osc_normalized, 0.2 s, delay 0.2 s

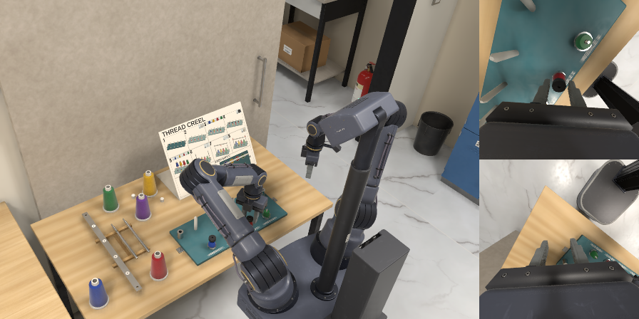R 386 -332 181, 0 0 -100, -65 76 0, 44. L 403 -48 66, 0 0 -100, -90 -43 0, 36. Base. Camera -525 847 1436, 58 -51 -64, -62 -78 7

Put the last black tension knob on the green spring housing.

[0.047, 0.029, 0.031, 0.003, 0.001, -0.014, 0.20, -0.001, 0.001, 0.072, -0.012, 0.000, 0.029, 0.22, 0.000, 0.000, 0.000]
